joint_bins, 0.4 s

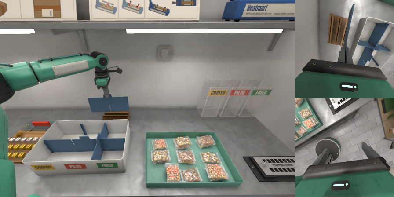R joints 61 108 -39 132 108 -94 29, 338 -470 1129, 15 -1 -99, 0 -100 1, 110. L joints 112 57 -111 86 102 -88 -42, 632 429 1055, 0 0 -100, -93 -36 0, 3. Torso joints 629. Base. Head 17 34. Camera 138 26 1438, 79 24 -57, 29 -96 0

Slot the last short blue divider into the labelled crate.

128 128 128 128 128 128 128 255 145 141 122 144 131 120 183 0 128 128 128 128 128 128
